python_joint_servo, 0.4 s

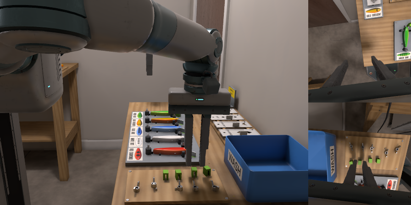R joints 114 57 -118 113 -82 78 -33, 544 -341 44, 0 0 -100, -100 8 0, 19. L joints 93 63 -73 128 104 -105 68, 449 324 135, 0 0 -100, 2 -100 0, 80. Torso joints 623. Base. Camera 427 -909 350, 4 96 -28, 100 -4 0
right.servo_j([1.984, 0.993, -2.060, 1.979, -1.423, 1.358, -0.572])
right.gripper.move(0.019)
left.servo_j([1.624, 1.104, -1.268, 2.235, 1.812, -1.832, 1.185])
left.gripper.move(0.080)
torso.move(0.623)
base.move(0.000, 0.000, 0.000)

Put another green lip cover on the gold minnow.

right.servo_j([1.973, 0.992, -2.088, 1.983, -1.442, 1.326, -0.628])
